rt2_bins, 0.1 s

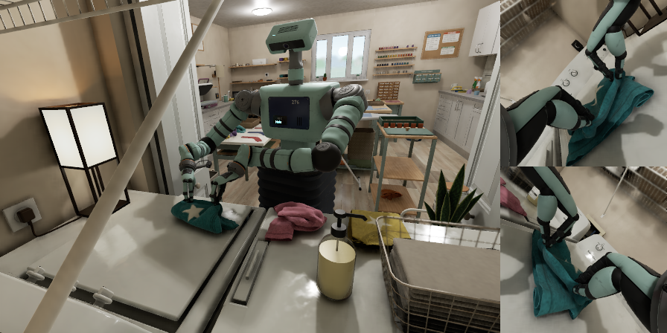R 515 -169 67, 29 25 -92, 72 58 38, 0, tips 13 33 105, 17 45 106, 4 46 105. L 482 -73 67, 38 -4 -93, -92 12 -38, 0, tips 10 -37 104, 18 -39 105, 3 -49 105. Base. Camera 1011 471 470, -75 -56 -35, -58 82 -6

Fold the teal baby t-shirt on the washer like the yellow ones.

0 131 129 134 128 128 128 255 128 128 128 128 128 128 128 128 128 132 129 134 128 128 128 255 128 128 128 128 128 128 128 128 128 128 128 128
